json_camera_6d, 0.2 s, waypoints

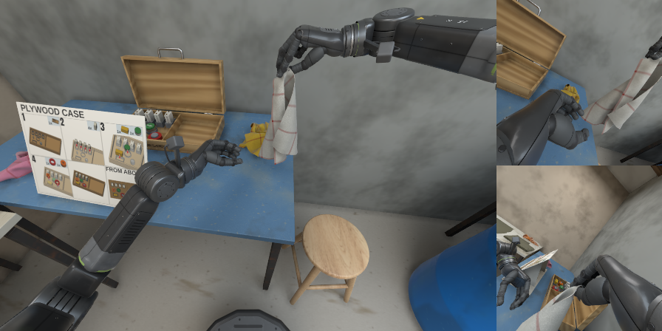R 82 -227 476, -63 45 63, -76 -54 -37, 0, tips 15 42 124, 24 47 125, 6 48 126, -10 43 56, -22 42 51. L -32 -28 564, 93 12 36, 18 72 -68, 26, tips 15 -27 124, 21 -67 125, 4 -67 126, -12 -68 122, -28 -70 109. Base. Head 0 42. Camera 560, 0 -69 -73
{"right": {"position": [0.082, -0.227, 0.476], "rotation": [-0.176, 0.711, -0.681, -0.757, -0.540, -0.368], "gripper": 0.000, "thumb": [0.015, 0.042, 0.124], "index": [0.024, 0.047, 0.125], "middle": [0.006, 0.048, 0.126], "ring": [-0.010, 0.043, 0.056], "little": [-0.022, 0.042, 0.051]}, "left": {"position": [-0.032, -0.028, 0.564], "rotation": [0.337, -0.689, -0.642, 0.175, 0.716, -0.676], "gripper": 0.026, "thumb": [0.015, -0.027, 0.124], "index": [0.021, -0.067, 0.125], "middle": [0.004, -0.067, 0.126], "ring": [-0.012, -0.068, 0.122], "little": [-0.028, -0.070, 0.109]}, "base": [0.000, 0.000, 0.000], "head": [-0.001, 0.732]}

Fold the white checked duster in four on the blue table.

{"right": {"position": [0.081, -0.227, 0.475], "rotation": [-0.174, 0.711, -0.681, -0.757, -0.539, -0.369], "gripper": 0.000, "thumb": [0.018, 0.070, 0.111], "index": [0.019, 0.034, 0.118], "middle": [0.004, 0.033, 0.118], "ring": [-0.011, 0.043, 0.055], "little": [-0.021, 0.041, 0.052]}, "left": {"position": [-0.002, -0.025, 0.575], "rotation": [0.268, -0.770, -0.578, 0.231, 0.634, -0.738], "gripper": 0.026, "thumb": [0.015, -0.027, 0.125], "index": [0.021, -0.067, 0.125], "middle": [0.004, -0.068, 0.126], "ring": [-0.012, -0.068, 0.122], "little": [-0.028, -0.071, 0.109]}, "base": [0.000, 0.000, 0.000], "head": [-0.002, 0.733]}
